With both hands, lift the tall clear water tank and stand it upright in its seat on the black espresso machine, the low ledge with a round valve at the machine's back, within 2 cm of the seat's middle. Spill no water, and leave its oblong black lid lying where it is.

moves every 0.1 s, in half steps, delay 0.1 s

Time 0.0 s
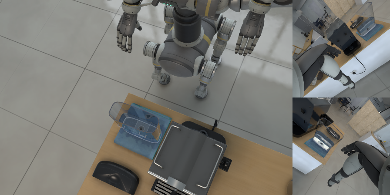C568 R456724395500600500456500410081t513490603i518589604m503590605r489590602l476588586e396696452 L551720383500600500544500590081t513510603i518411604m503411605r489410602l476412586e617727427

hold
Lt506497501i500497499m500499500
Lt531478501i501492497m500492499r500497499
Lt549452489i503479488m500481496r499490496l498496498
Lt544430472i504473481m500470487r497477487l495492494
Lt511424460i504477481m500471483r496474483l492487488
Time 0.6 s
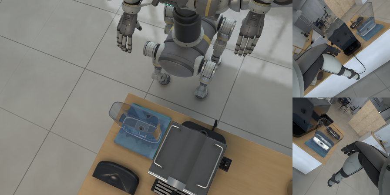C568 R456724395500600500456500410081t513490603i518589604m503590605r489590602l476588586e396696452 L551720383500600500544500590077t541493604i519403601m503402604r489407601l476412585e617727427

Lt489445468i502486486m500484489r497483488l492488488
Li501495494m500492493r498491493l494489489
Lt489488492m500495496r499495495l497495494
Lt495495496
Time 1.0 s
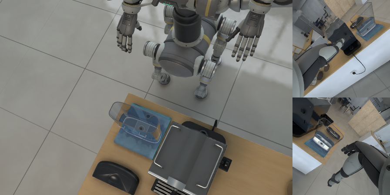C568 R456724395500600500456500410081t513490603i518589604m503590605r489590602l476588586e396696452 L551720383500600500544500590027t554418565i522382584m503375590r486382586l468400576e617727427

Rt506503501i500503499m500501500 Lt496497498l499498497
Rt531522501i501508497m500508499r500503499 Lt497499500m500499499l499498497
Rt549548489i503521488m500521494r499511496l498504498
Rt544570472i504527481m500528489r497524487l495508494 Lt499500501
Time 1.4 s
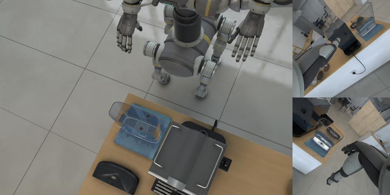C568 R456724395500600500456500410081t521494605i518592603m503592605r489590602l476588586e396696452 L551720383500600500544500590024t547413562i522382585m503371586r485379582l467398574e617727427

Rt511576460i504523481m500526486r496526483l492513488
Rt490555468i502514486m500519486l492512488 Lm500501500
Rt483530482i501505494r498510490l494511489
Rt489512492m501506495l497505494
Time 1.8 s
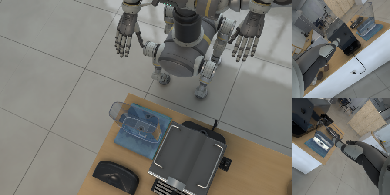C568 R456724395500600500456500410040t564567575i522617586m503620593r486615589l471596580e396696452 L551720383500600500544500590024t547413563i522382585m503371585r485378582l467398574e617727427

Rt492505497m501503497
R500504497499502496500t495503499r500501499l499502497 L493504497502498503500
R501510494497506492500l499502497 L485510496504496509500
R499518488496512483500m500499500 L469520490509490516500
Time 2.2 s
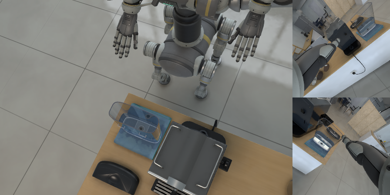C568 R456725395501600500456500410024t547587562i522618585m504628587r485621582l467601574e395696452 L550721383499600501543500590023t546413563i522382585m503372586r485378582l467398574e617727427

R500526483493516476500m500499500 L455530485512486524500
R498530480492518471500 L446536482514484527500
R500530478491520470500t501500500m500504495 L445536480515482529500
R500530478491520470500 L444536478515482529500
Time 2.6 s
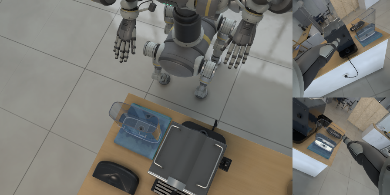C568 R456730392517598494447504415021t547587563i522618585m504624591r485622582l467602574e392701451 L541726380483598508535499594023t546413563i522382585m503372586r485378582l467398574e616729424

R497530478491520470500 L444534478515482529500
R494530477491520470500 L445534477516482530500
R494528477492520471500t499500500m500499500 L445534477516482530500
R494528477492520471500m500502497e482528505 L447532476513482530500
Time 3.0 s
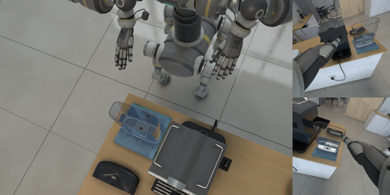C568 R457736387537591484437512424023t548587562i522618585m504626589r485622582l467602574e387709451 L528734376461591515523493597023t546413563i522382585m503372586r485378582l467398574e615732419

R493528476491520470500 L446532475513482530500
R493528476491520470500t499501500 L446532475515482529500
R490528475491520470500t498501500 L447534473515482529500
R489528474491520470500 L449534472515482529500
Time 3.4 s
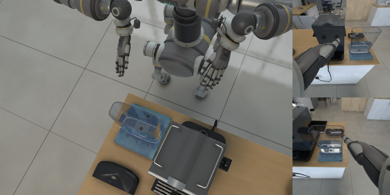C568 R456742381553580472430523433022t547587562i522618585m504626590r485622582l467602574e383716452 L516740370440578518512486598023t546413563i522382585m503372586r485378582l467398574e613736412

R488526476491522470500t501500500 L449530472515482529500
R488526476492522471500t501500500 L448530471515482529500
R486528476492520471500 L449532469515482529500
R486528476491520470500t501500500e484538509 L449532469513482530500
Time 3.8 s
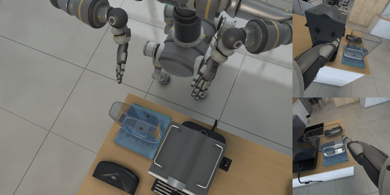C568 R454747375564564458426535443022t547587562i522618585m504626590r485622582l467602573e379724452 L504747364423561517503476597023t546413563i522382585m503372586r485378582l467398574e609745403

R483526475491520470500m500503496e487534509 L451530468513480530500
R483526475491520470500 L451530468516482530500
R483528475491520470500 L453532467516482530500
R480528475492520471500t499500500 L453532467515482529500
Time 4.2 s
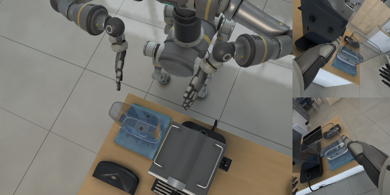C568 R450752369569546444428549451023t548587562i522618585m504626589r485622582l467602573e377732454 L493753357409540512496465594023t546413563i522382585m503372586r485378582l467398574e602757395

R478528476492520471500l500502498 L453532467515482529500
R482524481493518476500e495550503 L462526470512484524500
R489516488494512485500i500502497e498544501 L475520481509490516500
R495506493496506491500m500499500l500501498e500526500 L487508492504494509500
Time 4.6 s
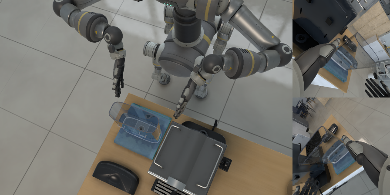C568 R446757364568528432433561458023t547587562i522618584m504626589r485622582l467603572e375743455 L483759350402520503493454589023t546413563i522382585m503372586r485378582l467398574e594770391

R499502498m500503496e500510500
hold
Rl500501499
Rl500501499
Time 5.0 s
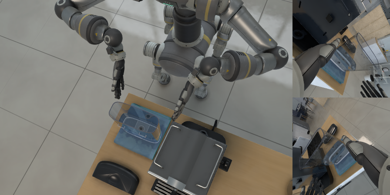C568 R446758363567524430434563458022t547587562i522618585m504626590r485622582l467603572e375746455 L481760349401516501493452588023t546413563i522382585m503372586r485378582l467398574e592773390

R500500500
R498500497m500499500l499501498 L498500497e500494497
R494500485e504514492 L491500487
R488500469e509524484 L480500475
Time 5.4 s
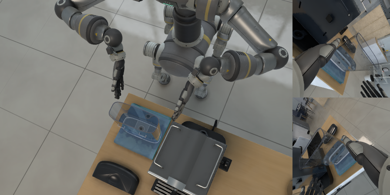C568 R445758363567524430434563458023t547587562i522618585m504626589r485622582l467604571e375746455 L481760349401516501493453588023t546413563i522382585m503372586r485378582l467398574e592773390

R481502448m500505494l500501499 L464500459
R478500430l500501499 L455500446
R481498423 L452500441
R490498429l500501498 L455500446
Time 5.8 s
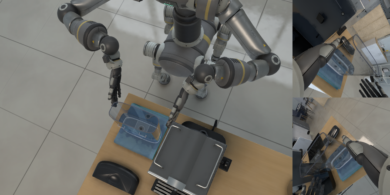C568 R442758352567524430434563458022t547587562i522618585m504625590r485622582l466603572e377750450 L474759340401516501493452588023t546413563i522382585m503372586r485378582l467398574e583776384

R497498451 L467500460
R505500472m500499500 L478500476500500500500
R511498488m500502497l500501499e508492487 L485498493500502500500
R513500494500498500500m500503496l500501499 L488500504500504500500
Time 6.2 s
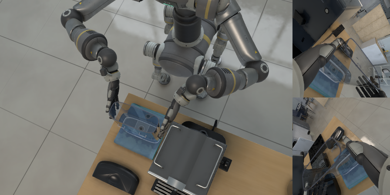C568 R441758341568524430434563458023t547587562i522618584m504626589r485622582l467603572e382750443 L467759331401516501493452588023t546413563i522382585m503372586r485378582l467398574e572779379

R514500495500494500500 L489500508500504500500
R515500494500494500500m500503496l500501498 L489500508500504500500
R518500495500494500500m499502497r500500501 L484500509500506500500i500498497
R523500494499492498500t499500500i501501498 L482500510501508502500
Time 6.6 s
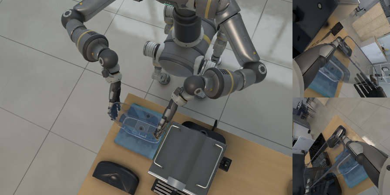C568 R443758340569525432435562457025t547587562i522620583m504629586r485622581l467604571e383749442 L465759332401517503495453588025t546413563i522380582m503372586r485377580l467398574e571779378

R521496495i501501498m499498501l499501499 L484496511i500502502l500499498
R519492496m499500499r500499501 L484492511501506502500i500503502m501499500
R519484496t499499502m499497501r500498502 L486484512t501501502i500503502r501503504l500499498
R520474498t501499503i500498501m499499499r500498503l500501498 L488474514i500503502m501501501e494486492
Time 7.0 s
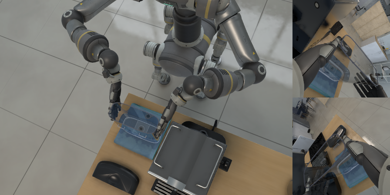C568 R443758340569526432435562457025t546588561i522621581m504630585r485624580l467603572e383749441 L464759332402518504495452588025t546412561i522378580m503371585r485376579l467398573e570779378

R521460502i501499499m500498500 L489462515i501503502m500501500r501504505l500499498
R522452504t502498503i501497501m500500498r501497503 L488452518t502502503i502503502l500499497
R523454506t502498503i501499499m500503496r502497503l500501499 L489452520i502504502m500501501r502505506
R523458506t503497503i501498500m500499501r502497503l500501499e505474494 L489456520l500499497
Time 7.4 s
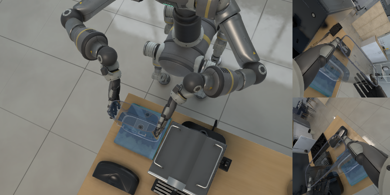C568 R444752340569525432435563457024t545589561i522621581m503629584r484624579l467603572e383746441 L464754333402518504495452587024t545411561i521378580m504371585r484376579l467398573e570775376

R522468507i501501497m500501500r502495505 L491466519t505504503i503502500l500499497
R521478505i500501500r502496504l500501498 L490474517t504503503i502501498r502506507l500499496
R518488502t505495504i500500501m500499503r503494507 Lt506504504i501499498l500498496
Rt505495505i499500501m500498504r503494507 Lt506505504m500501502r503507508l500498495
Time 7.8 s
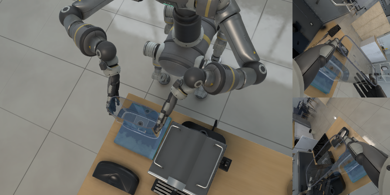C568 R445745342570525433436563457024t544589561i523620580m503630582r484624578l467604571e383742441 L465747334402518504495451587023t543411561i524380580m504370584r484376579l466397572e569773375

Rt504496505i499499502r502492509l500501499 Lt507505504i499500502l500500501
Rt503496505 Lt508505504r503508509
Rt503496505i500500501 Lt507505504i498501503m500503503r503508509l500501503
Rt505495505r502492508l499501499 Lt508506504i499502503r503509510l500502502
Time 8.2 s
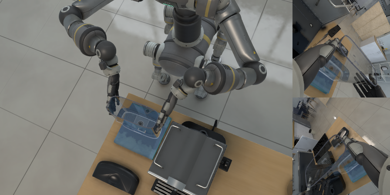C568 R445745342569525432436563457025t545588562i522620581m503630584r485623579l467604571e383742441 L465746334402517504495451587024t544411561i524380580m504369584r484376579l466395569e569772375

Rm501498502r502492509 Li499501502l500501501
R524494503r502492509 L489494520t508507505r503510510
R533494509t505495504r502492509 L494494526t508507504r504510511
R547492521r502493507 L506492537497510502500t508507505i499500501r503511511
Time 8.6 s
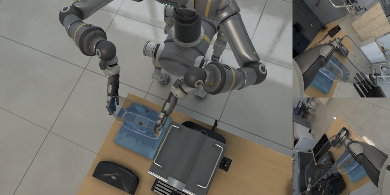C568 R445745342569525432435563457025t546588563i522621581m504629585r485623580l466604570e383742441 L465746335402518504494451587024t546412561i523380581m504371585r485376579l466397571e569772375

R560490534497496500500t506495504r502493508 L519490548m499502503r503511512
R579488540r501492509 L539490553498512504500t506506506
R593490540496496501500m499498502 L554490553498514504500t507507506i499500500r503512512
R606492526496496501500t505494505r500491510e544518445 L565490540497514502500e584470546
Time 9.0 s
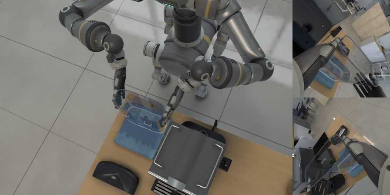C568 R452744349568525431435563458025t547588562i522621581m505629585r486624580l466604570e384741440 L473746341402517504495452588025t547412562i522378581m504371586r485377580l466397571e578771379

R610492511497496500500e566544427 L570492527t506506505i500501501m499503503
R611494495497494500500r501491510e583558420 L571494511m499503503r503512511
R611494484r501490510e596560421 L572496501498512504500t505507506
R608496473496494498500t508494504e601550427 L569496491m499501501r503512511
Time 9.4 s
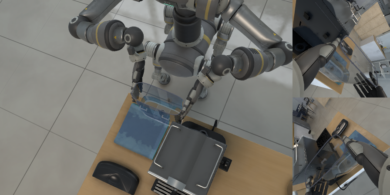C568 R470743352566525429433562460025t546587562i522621581m504629585r486623580l466604570e395748428 L491745344402518506497452588025t548413562i522379581m504372587r485377581l466397571e598762392

R607496464t508493504m499498503r500490510e595522441 L566496483t505506506i500501501
R603496460e586498452 L563494478498510501500t507507505i500501500
R602496458t508493505e583488459 L560494475i499502501m499501501
R600496455t505495505m498498502e578472465 L558498472t505506506i500501500m499501500r503513512
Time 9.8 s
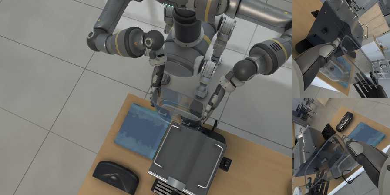C568 R488744346565525428432562461026t547587562i522621581m504629585r486623580l466604570e413753416 L509745337402517508498453588025t548413562i523379581m504372586r485378581l466397571e610742406

R598498451t504495506m498499501r499489510e570452471 L557498470t504506506i499502501
R586496459t502496506r499489511e563458478 L547496477i499501499
R573496468t502496506m499498502r499489511e557474484 L531496485i499502500m500502502
R556496478t504495505e545484488 L513496494t501504506i500501499m500501502
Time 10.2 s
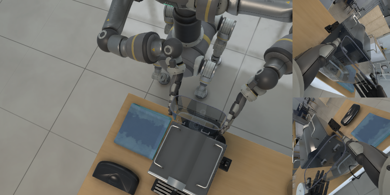C568 R504744337565525428433562460025t546587562i522621581m503629586r485622581l466604570e426746411 L525745328402517507498453588025t548414562i522379581m503372586r485378581l466397571e612734411

R543496485t502495505r500489511 L500498500i500500498
R533496492497492500500t502496505 L489496508t501504506i500499499m501502502r504514513
Rr501489511 L482496513t503505506i500501502m501500501
Rm501499501r502488511
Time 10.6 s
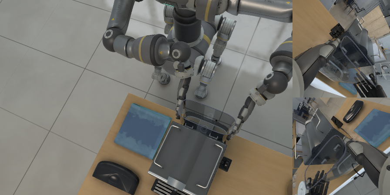C568 R509745333565525428432562460025t544587563i522621581m503628586r484622581l466604570e432744409 L530746325402517507498453588025t547413562i522379580m503372586r484377580l466397571e612735411

Rt501496504 L479496515i500500501r505515514
Lm501500500
Rt501497504r503488511 Lt504505506m501501501
Rt503497504 Lr505515514
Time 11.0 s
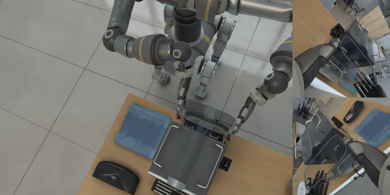C568 R509744333565525428432562460024t543588563i522621581m503628586r484622581l466604570e432743409 L530746325402517507498453588025t547413562i522380581m503370585r484377581l466397571e612735411

R519494496t503496504r503488511 L476496512t504505505
R519494492t500497504m501500500r504488511 L476496507498510504500t505505504r505516514
R516496489497494500500t498498504 L473498504t504505505m501502502r506516514
R518498490t500498504e509494499 L472498502498512504500t504506506m500501501
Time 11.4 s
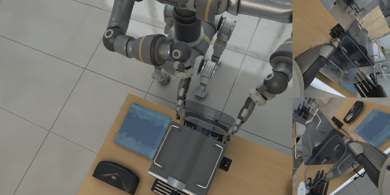C568 R509744333565525428432562460025t544587563i522621581m504628586r484622581l466604570e432743409 L530746325402517507498453588025t547413562i522379581m504370585r484378581l466397571e612736411

R517500493e506494498 L473500504t503506506m500502502r505516514
R517500493496492498500t499498504 L475500510m500502500r505516514
R519502496t498498504m499500500r504487512 L478502513m500503501
R520506498 L479504515t502505506m500501499
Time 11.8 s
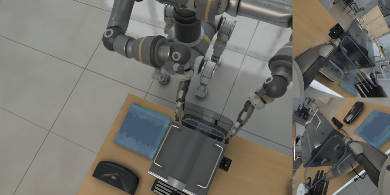C568 R508745331564526428431561461024t543588562i522621581m504629586r484622581l466604570e432743409 L529747323402517508500454589026t548414562i522379581m504371586r485378581l466397571e611739408

R523510498 L479508515m499501499
R522512497 L479510515t501504506m499498497r505517515
R522510500 L479510515m499499501
R522508500r505487513 L479508515501510502500m500498500
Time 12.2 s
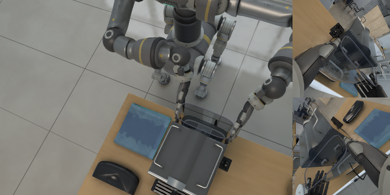C568 R508748331564525428431561460024t543588562i522621581m504629586r484622581l466604570e432745409 L529749322402517508499454589025t548414562i522379581m504372585r485378581l466397571e611739408

R520506498500492497500 L478506513t503505505m500500502
Rt498498504 L478504513501510502500t502505506
R520502498t498498504r504487512 Lm500501501r504518516
Rr503488511 Lt500504506r502518516
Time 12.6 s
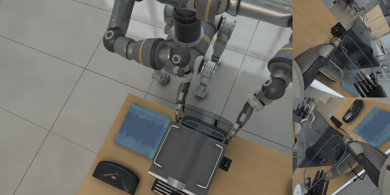C568 R508750331565526428432562461024t544588562i522621581m503629586r486622582l466604570e432746409 L529751322402517508499453588027t550414562i522379581m503370585r487377581l466397571e611740408

Rt498498504
Rr502488511 Lr501518515
Rt496499504 Lt499504506
R516500499498494497500t498498505r501487511e509512499 L482500513501508502500t498504506r500518515
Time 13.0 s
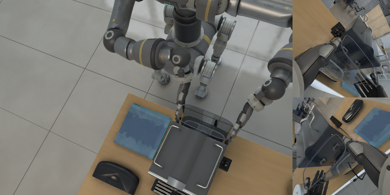C568 R508750331564526428431561461025t546587562i522621581m503629586r487622582l466604570e432746409 L529751322402518508499453588026t550414562i522379581m504371585r488378581l466397571e611740408

R509500499499498498500e507512500 L490498507501504502500t497503506r500518515
R500500503t497498504r500488511e500510500 L498498501501502502500t496502506r500518515
R492498506499498498500t494500502 L508498497t495501505
R483498514t495500502r500490508 L517498496501504502500t495500503
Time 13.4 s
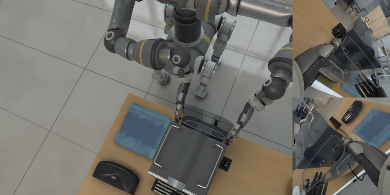C568 R507750331563527428430561462026t546586565i522621581m503629586r487619584l466604570e432747409 L529751322402518507497453588028t549416565i522379581m504371586r486380584l466397571e611739408

R481496525t500502498r500491507e473518507 L529496499t497498499r501510508
R485498545t504501497e477534509 L541496513t501497496r500505504
R493500563t504501496r499503497e486548508 L553498531r499499499
R507498576t503500498r499509492e501554504 L560498548t502498496r499488490e520458564
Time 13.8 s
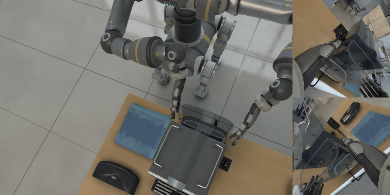C568 R504750336564527428431561461025t544587565i522621581m503629586r487609593l466604570e427751410 L536751322402518508499453588027t544415567i522379581m504371586r487394595l466397571e612736411

R518498578t502500499r499510491e518554502 L557498560t501499497r499487488e523476572
R525498575r499507494e532550500 L549498563r499489490e523488574
R530500571r499504497e540546501 L545500564r499494494e520498574
R527500559r500503498e539536500 L534502556e516506562
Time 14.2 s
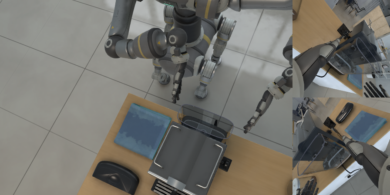C568 R506750351564526428431561461025t547587563i522621581m503629586r486618585l466604570e430762411 L546751332402517508499453588025t546413563i522379581m504371586r486382586l466397571e617729426

R519498541r500502498e529522499 L523500540r500499499e511508544
R509500520e517512500 L511500519
L505500507
R501500502
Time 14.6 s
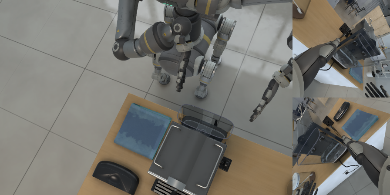C568 R511750362564526428431561461025t547587563i522621581m503629586r485621583l466604570e436768411 L553751342402517508499453588025t547413562i522379581m504371586r485378582l466397571e619730435

hold
hold
hold
hold
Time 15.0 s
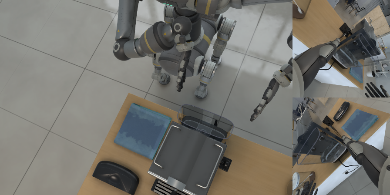C568 R511750363564526428431561461025t547587563i522621581m503629586r485622582l466604570e436768411 L553751343402517508499453588025t547413562i522379581m504371586r485378582l466397571e619730436

hold
hold
hold
hold
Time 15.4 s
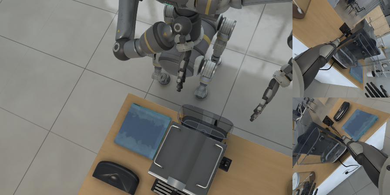C568 R511750363564526428431561461025t547587563i522621581m503629586r485622582l466604570e436768411 L553751343402517508499453588025t547413562i522379581m504371586r485378582l466397571e619730436

hold
